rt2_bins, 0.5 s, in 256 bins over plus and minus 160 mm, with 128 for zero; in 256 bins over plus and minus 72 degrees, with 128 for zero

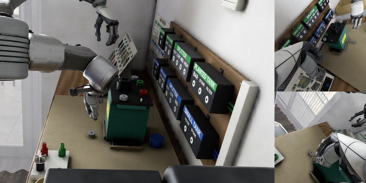R 541 -106 151, 16 11 -98, -25 96 7, 19, tips 16 34 134, 26 69 135, 6 69 135, -11 45 61. L 569 270 315, -7 5 -100, -82 56 9, 38, tips 14 -24 134, 26 -78 136, 6 -78 136, -11 -44 71. Base. Camera 516 -941 623, 18 90 -40, 98 -13 14

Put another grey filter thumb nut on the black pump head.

0 164 130 205 128 128 136 245 127 128 129 128 128 128 128 128 128 128 129 128 128 128 128 128 128 128 162 128 128 128 128 128 128 128 128 128 128 128 128 128 128 128
